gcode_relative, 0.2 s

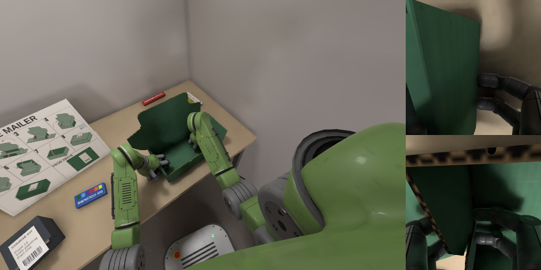R 531 -209 5, 24 -11 -96, -20 97 -16, 0, tips 18 -9 127, 18 6 125, -18 8 127, -18 -8 125. L 467 22 4, 12 -34 -93, -22 91 -35, 11, tips 18 12 127, 18 -16 129, -18 -16 129, -18 11 126. Base. Camera 98 -30 714, 54 -24 -81, -41 -91 0

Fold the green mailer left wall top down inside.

T2 G91 G1 X-1.4 Y2.2 Z0.1 A6.1 B-4.6 C0.8 S0.0
